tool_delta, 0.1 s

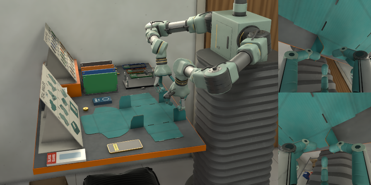R 113 815 1837, 9 95 -29, 70 15 70, 38, tips 0 -30 133, 18 11 129, -26 15 133. L 163 815 1664, -8 95 29, -97 -15 21, 38, tips 0 30 133, 18 -11 129, -26 -15 133. Base. Camera 887, -1 40 91, 100 3 0

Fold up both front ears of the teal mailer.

R483492518503496500502t500500500i504501504m500500500 L484509518498496500503t500500500i504498503m500500500 B500500500
